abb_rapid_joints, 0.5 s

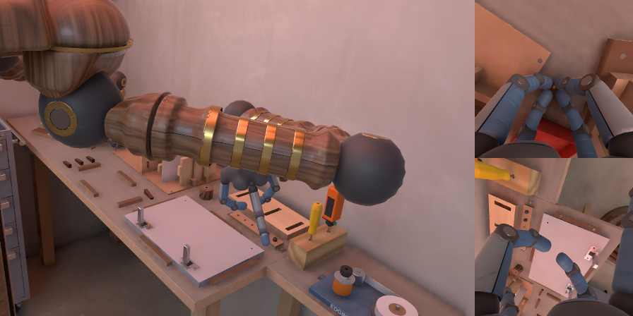R joints 55 88 -104 135 61 -77 -68, 565 -176 217, 31 4 -95, -85 47 -25, 19, tips 0 -20 163, 144 0 160, 0 19 163, -143 0 160. L joints 60 65 -73 36 62 -79 -36, 674 778 18, 0 0 -100, -98 19 0, 14, tips 0 17 178, 18 0 179, 0 -17 179, -18 0 179. Torso joints 453. Base. Camera -194 -890 822, 63 66 -41, 75 -66 10
T_ROB_R: MoveAbsJ [55.3,87.7,-103.7,134.9,60.8,-76.9,-68.4], vmax, fine, tool0;
T_ROB_R: g_MoveTo 19.1;
T_ROB_R: Set_thumb [0.0,-19.6,163.0];
T_ROB_R: Set_index [143.7,0.0,159.6];
T_ROB_R: Set_middle [0.2,19.1,163.0];
T_ROB_R: Set_ring [-142.8,0.2,160.4];
T_ROB_L: MoveAbsJ [59.8,64.7,-72.7,36.2,61.6,-79.1,-36.1], vmax, fine, tool0;
T_ROB_L: g_MoveTo 14.3;
T_ROB_L: Set_thumb [0.0,16.5,178.5];
T_ROB_L: Set_index [17.5,0.0,178.6];
T_ROB_L: Set_middle [-0.5,-17.4,178.6];
T_ROB_L: Set_ring [-17.6,0.3,178.5];
Set_torso [452.9];
Set_base [0.0,0.0,0.0];

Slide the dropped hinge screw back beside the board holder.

T_ROB_R: MoveAbsJ [55.4,87.7,-103.7,135.0,60.7,-76.9,-68.4], vmax, fine, tool0;
T_ROB_R: g_MoveTo 19.2;
T_ROB_R: Set_thumb [0.0,-20.2,163.2];
T_ROB_R: Set_index [146.9,0.0,156.5];
T_ROB_R: Set_middle [0.2,19.0,163.0];
T_ROB_R: Set_ring [-146.6,0.2,156.7];
T_ROB_L: MoveAbsJ [63.6,63.3,-74.0,43.2,59.7,-80.3,-33.8], vmax, fine, tool0;
T_ROB_L: g_MoveTo 13.5;
T_ROB_L: Set_thumb [0.0,16.9,178.6];
T_ROB_L: Set_index [18.1,0.0,178.9];
T_ROB_L: Set_middle [-0.5,-18.0,178.9];
T_ROB_L: Set_ring [-18.2,0.3,178.8];
Set_base [0.0,-0.1,0.0];
